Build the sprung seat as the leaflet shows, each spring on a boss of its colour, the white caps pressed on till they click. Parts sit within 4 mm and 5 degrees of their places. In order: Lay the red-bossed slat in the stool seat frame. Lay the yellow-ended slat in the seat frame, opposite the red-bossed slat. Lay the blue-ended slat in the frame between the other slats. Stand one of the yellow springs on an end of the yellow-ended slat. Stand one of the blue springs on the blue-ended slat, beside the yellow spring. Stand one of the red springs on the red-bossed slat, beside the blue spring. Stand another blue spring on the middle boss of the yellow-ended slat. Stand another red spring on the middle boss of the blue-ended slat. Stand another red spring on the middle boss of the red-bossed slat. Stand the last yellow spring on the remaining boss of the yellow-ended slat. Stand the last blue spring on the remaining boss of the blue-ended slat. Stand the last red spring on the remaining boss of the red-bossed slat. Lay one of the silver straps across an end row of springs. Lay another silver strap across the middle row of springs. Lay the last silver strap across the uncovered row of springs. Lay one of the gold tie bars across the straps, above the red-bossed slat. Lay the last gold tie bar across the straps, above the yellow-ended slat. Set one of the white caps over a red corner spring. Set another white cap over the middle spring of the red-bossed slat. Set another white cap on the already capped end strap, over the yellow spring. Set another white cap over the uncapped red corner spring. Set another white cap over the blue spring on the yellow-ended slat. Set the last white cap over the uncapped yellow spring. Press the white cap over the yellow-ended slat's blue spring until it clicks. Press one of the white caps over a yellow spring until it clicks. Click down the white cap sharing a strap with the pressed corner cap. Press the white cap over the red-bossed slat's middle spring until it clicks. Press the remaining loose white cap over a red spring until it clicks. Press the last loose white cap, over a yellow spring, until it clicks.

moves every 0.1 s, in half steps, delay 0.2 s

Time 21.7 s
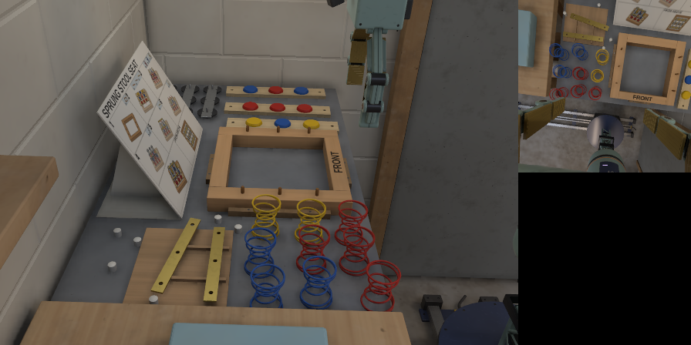C533 R551606477500600500500500600176e638443491

hold
B500496503
B500487510
B500474520
B500461530
B499450538
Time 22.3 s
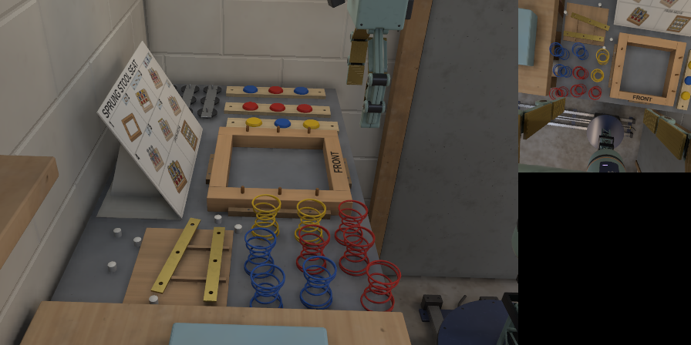C533 R552606477500600500498500600176e638443494

B497442544
B495438547
B493438549
B492441547
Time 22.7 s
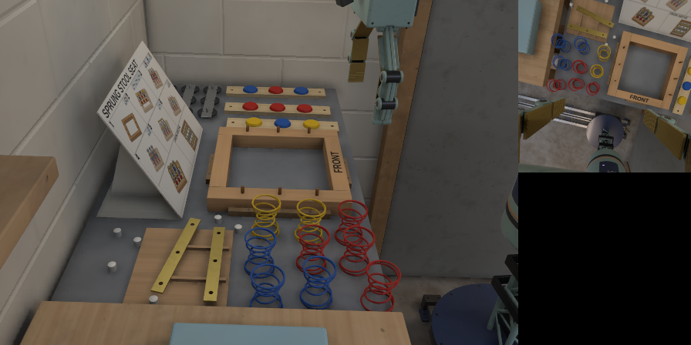C533 R557606482500600501486499599176e640443508

B491447542
B490455536
B491465528
B494478518
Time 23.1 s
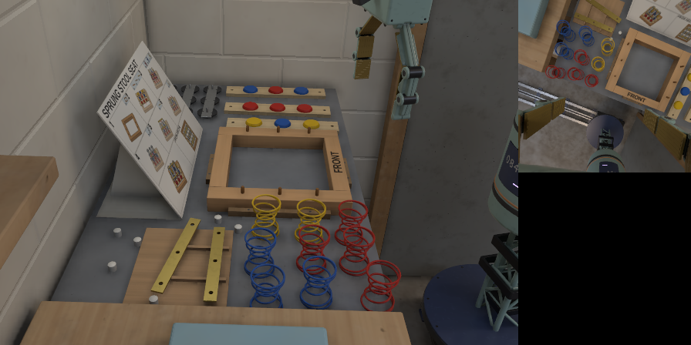C533 R564606486500600501473499596176e643443523

B497492507
hold
hold
hold
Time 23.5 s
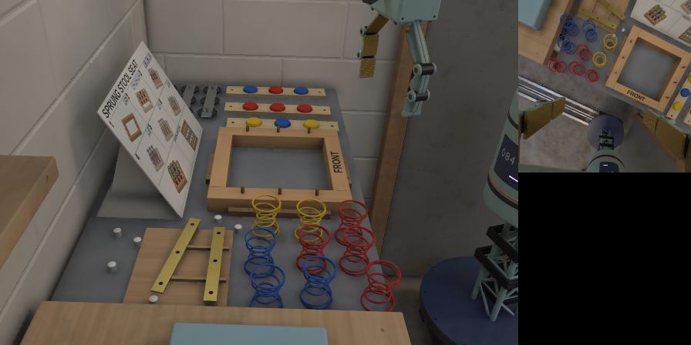C533 R566606487500600500470500595176e645443527

hold
hold
hold
R494504513500500500460
R490510530500502500460
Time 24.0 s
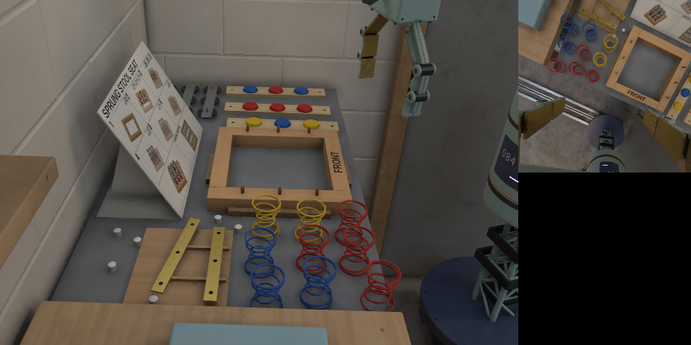C533 R566606487500600500470500596176e644443527

R480520550500504500460
R473526566500506500460
R465530584500506500460
R463534595501506502460
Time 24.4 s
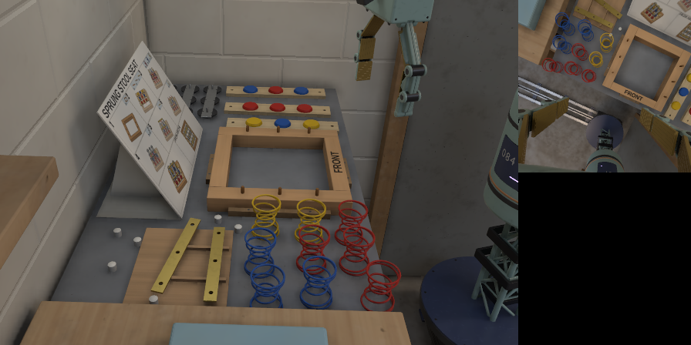C533 R563609495500600500472500596151e641444530

R462536602503506501460
R462538602503508501460
R459538601503508501472
R460536603503508503500
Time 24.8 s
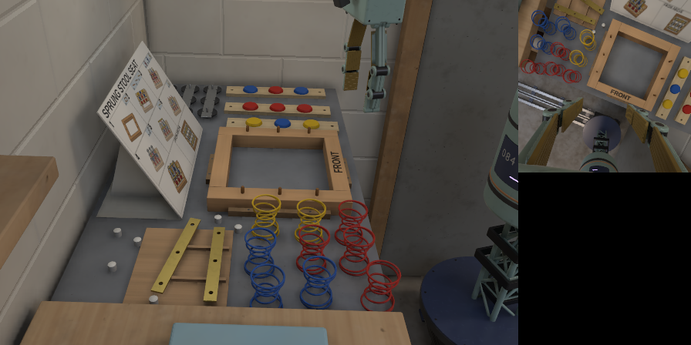C533 R555616514501600499476502597093e632447538

R460536603505508502500
R462538602505506502500
R462538602505506502500
R460538603505508502500
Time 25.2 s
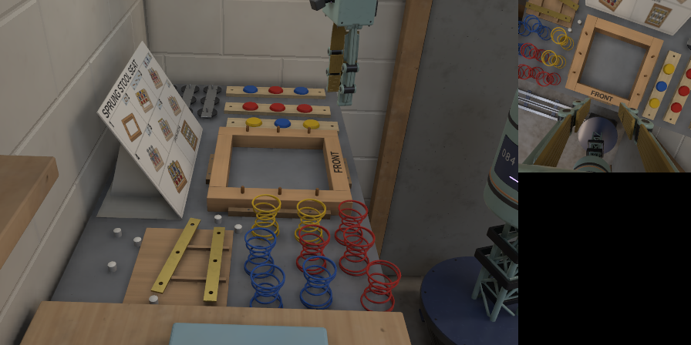C533 R547624536501600498482502598072e621451547

R460536603505508502500
R459536601505508502500
R459536601503506503500
R459538601503506503500
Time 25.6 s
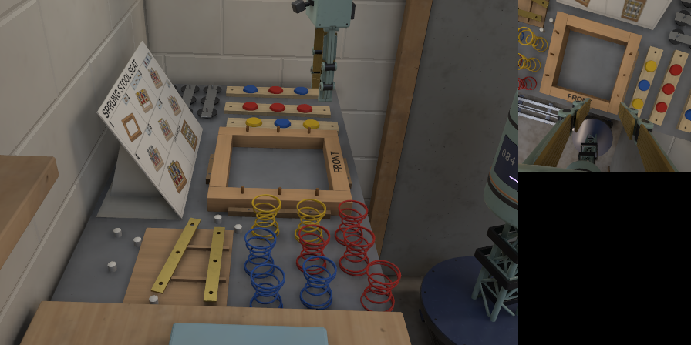C533 R538633559501600498488502599072e611457558

R462538602505508502500
R460538603505508502500
R460538603505508502500
R460538603503506503500
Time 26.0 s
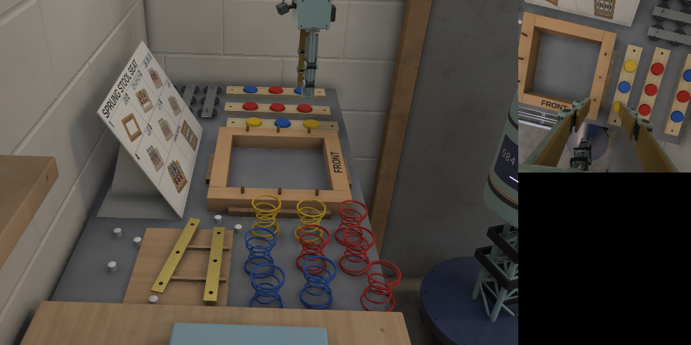C533 R530641580501600498493502600072e602464570

R459536601503506503500
R459536601505508502500
R461540596505508502500
R465544584505506502500
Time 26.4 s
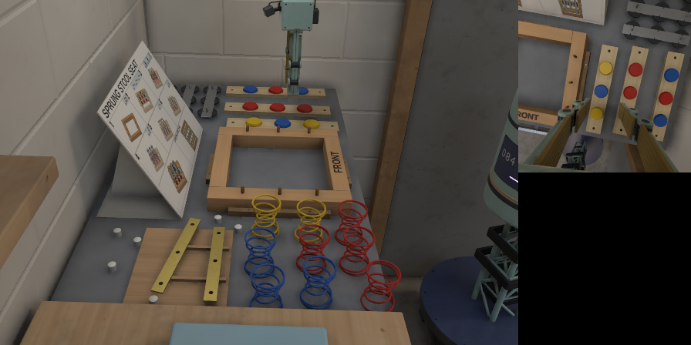C533 R523648599501600498497502600072e594473583

R476554560
R485560534503502503500
R492550514
R498534505
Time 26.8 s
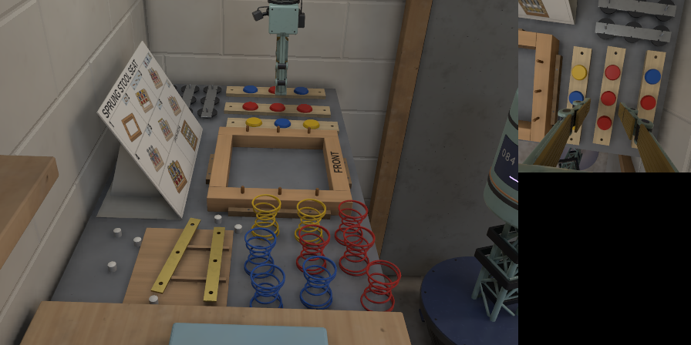C533 R517658614501600498501502600072e586483593

R500518500
R499510498
R499504498
hold
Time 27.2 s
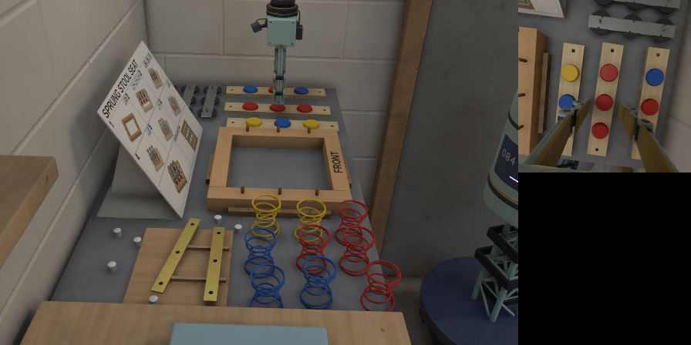C533 R516664615500600499501501600072e584486593

hold
R497514499
R497526497500502500500
R497534499
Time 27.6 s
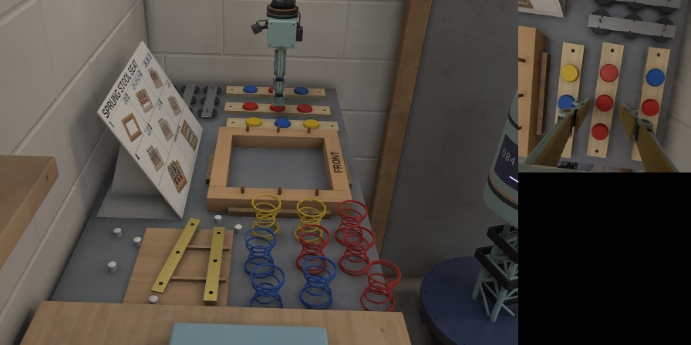C533 R516665615500600500501500600072e583486593

R500530500
R502528499
R500524500
R500514500
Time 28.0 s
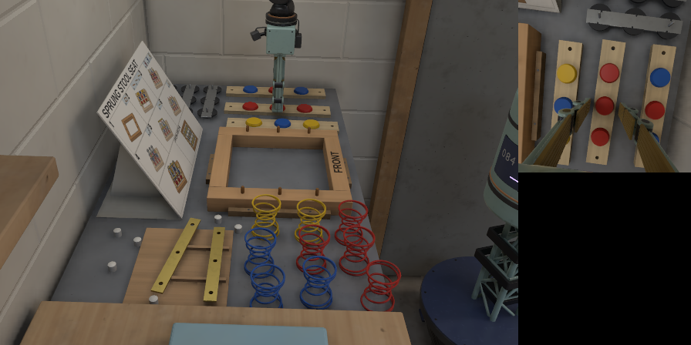C533 R516671615500600500502500600072e580491594

R500508500
hold
R500500500
R500500500500500500476
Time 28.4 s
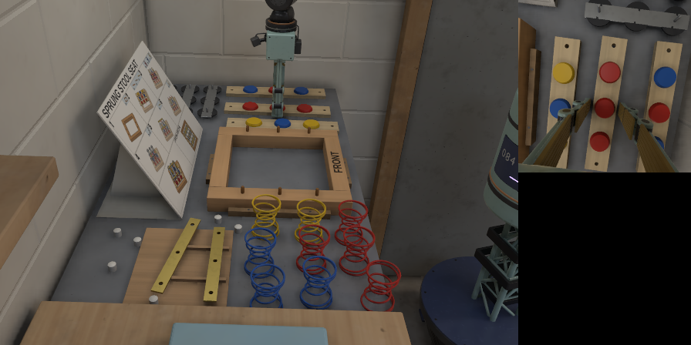C533 R516674615500600500502500600072e579492594

hold
hold
hold
hold
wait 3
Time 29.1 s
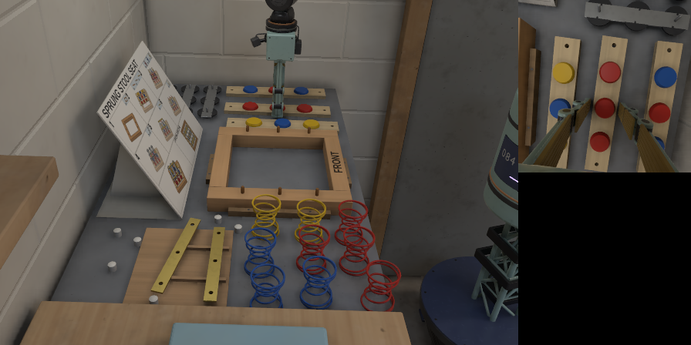C533 R516674615500600500502500600063e579492594

hold
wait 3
R500484500
R499468498
R502444489
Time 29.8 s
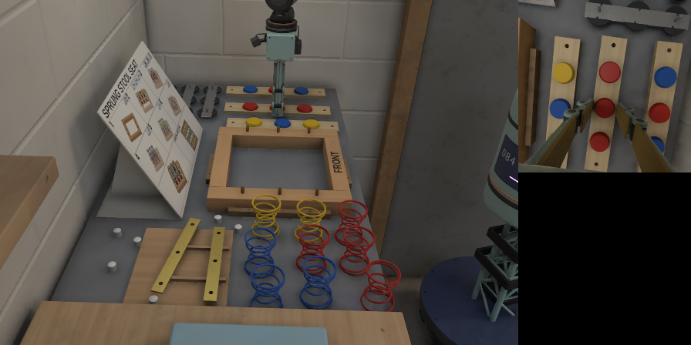C533 R516674615500600500502500600057e579491594

R504434477502504499500
R510438460502516499500
R514456446500528500500
R516474434499536498500
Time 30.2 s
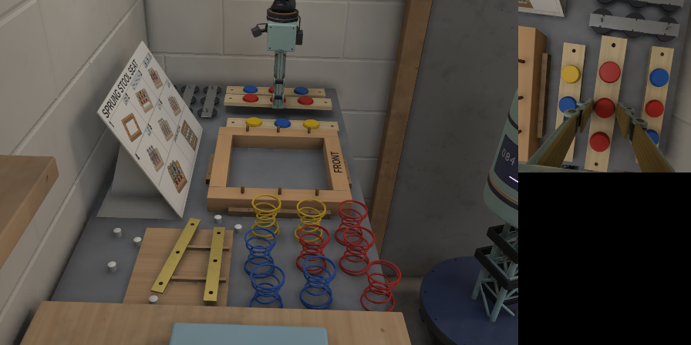C533 R517663612499600501504499600057e586483589

R518482429497538499500
R517486425497538499500
R519486425497538499500
R519486425497538499500
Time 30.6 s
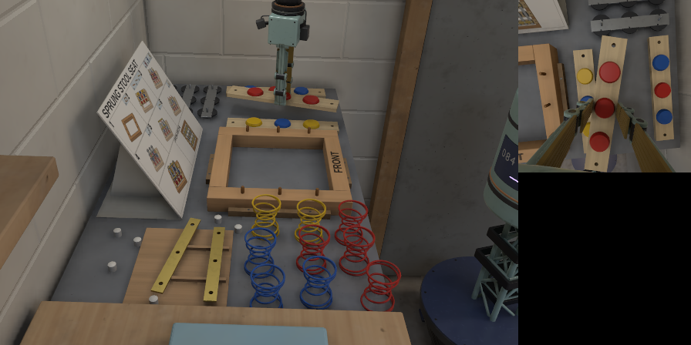C533 R520658598499600501530499595057e589477580

R519488425497538499500
R517486425497538499500
R519486425497538499500
R519486425497538499500
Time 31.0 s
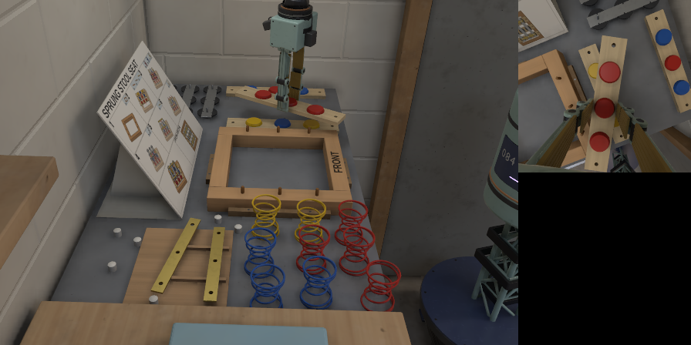C533 R524655582499600501556499583057e591473570

R519486425497538499500
R519486425497540499500
R518488423497540499500
R518486423497538499500
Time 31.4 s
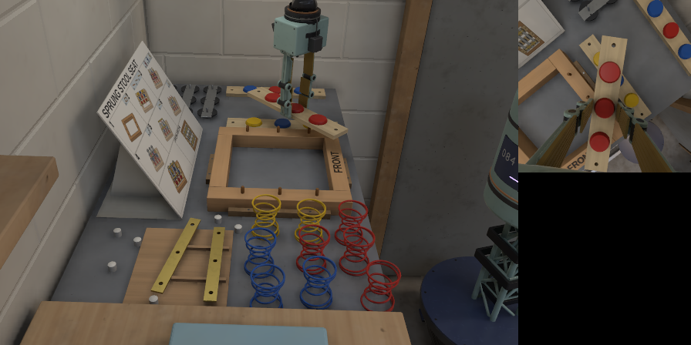C533 R528652567499600501577500564057e594469560

R517486425497538499500
R519486425497538499500
R519486425497538499500
R517488425497538499500
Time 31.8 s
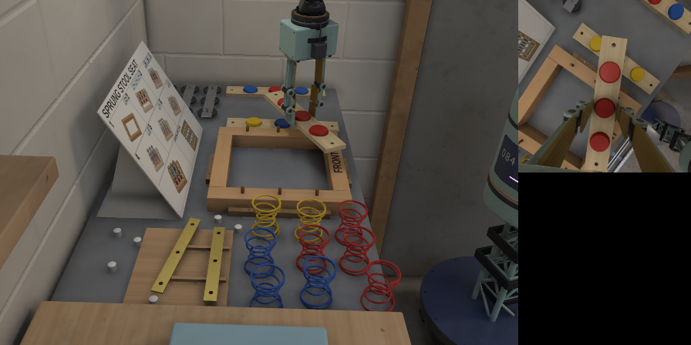C533 R531650551500600502592500539057e598467550

R518486429497538499500
R517492436496532500500
R515500443496528500500
R509524456497520499500
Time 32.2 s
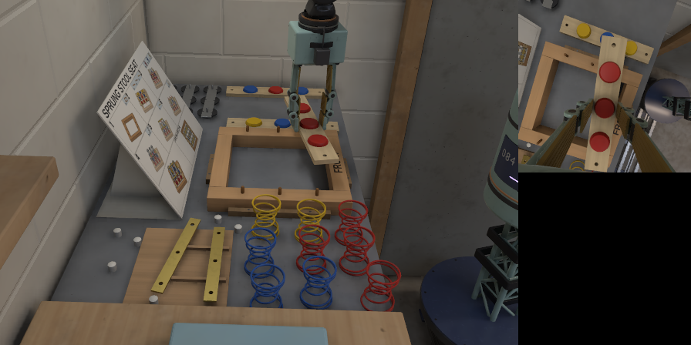C533 R535647535500600502599500512057e601465542

R507544467497510499500
R503546484
R500534496498500501500
R500522500
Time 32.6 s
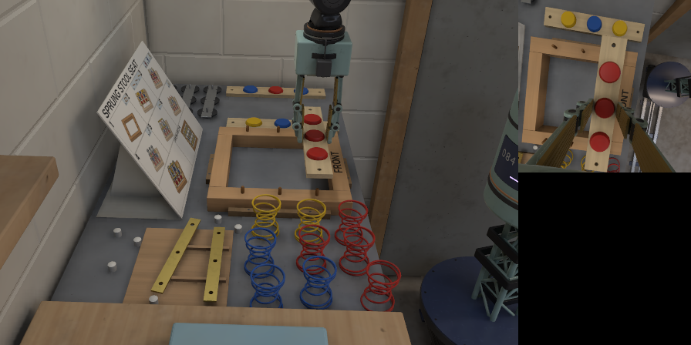C533 R537653527501600501600499500057e597469537

R500516500
R501508502
R500504500
R500502500
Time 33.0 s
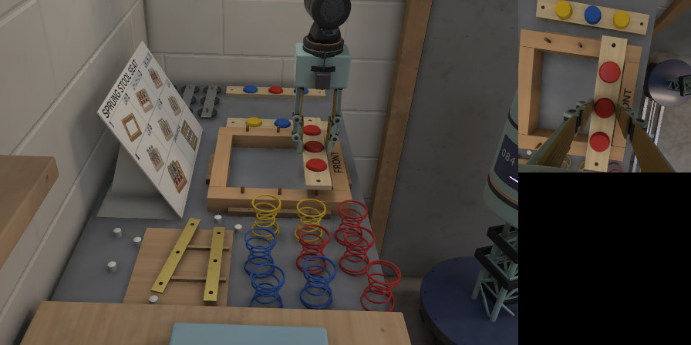C533 R537658527500600500600500500057e594471537

hold
hold
hold
R500502500
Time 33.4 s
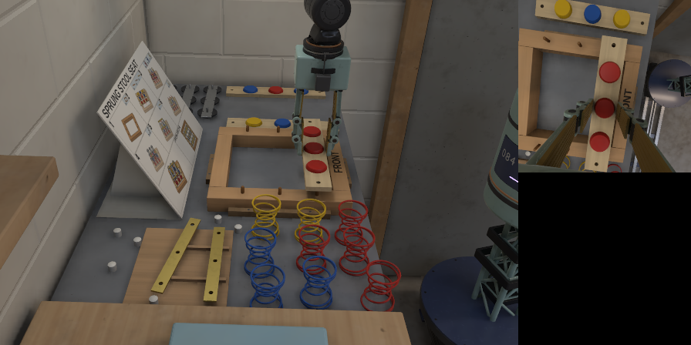C533 R537658527500600500600500500057e594471537

R500504500
R500508500
R500510500
R500512500
R500510500
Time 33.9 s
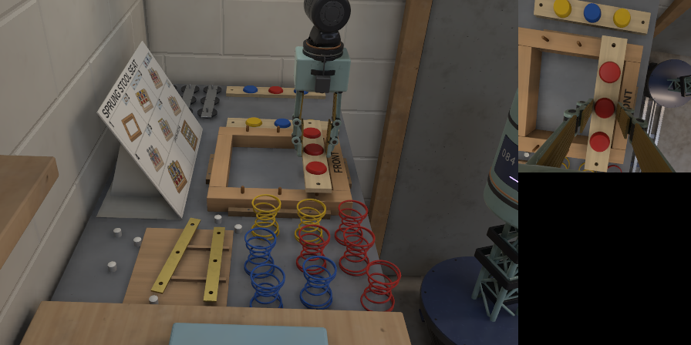C533 R537660527500600500600500500057e593472536

R500510500
R500510500
R500512500
R500510500
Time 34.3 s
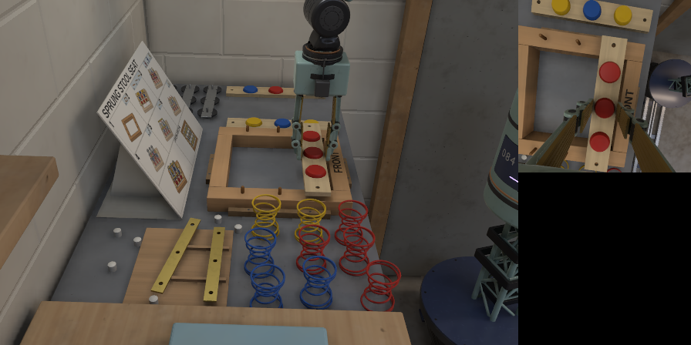C533 R537663527500600500600500500057e591474536

R500508500
R500504500
hold
hold
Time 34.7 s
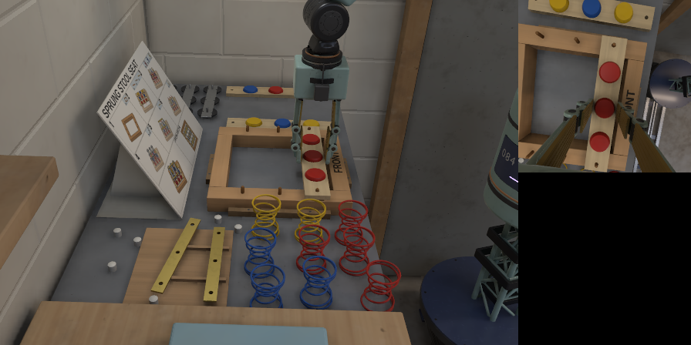C533 R537664527500600500600500500057e590475536

hold
R500502500500500500511
hold
hold
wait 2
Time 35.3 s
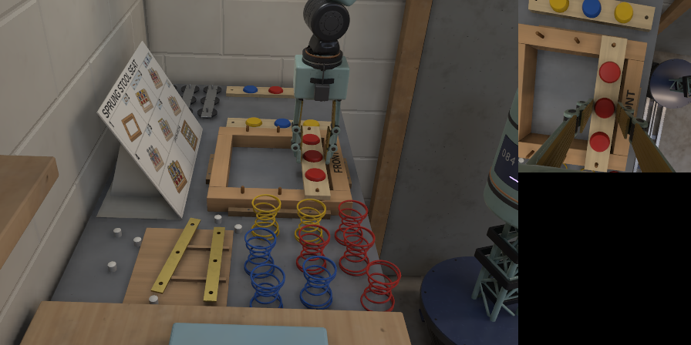C533 R537665527500600500600500500065e590475536

hold
R500484500
R499468503
R498446511
R494438524500496500504
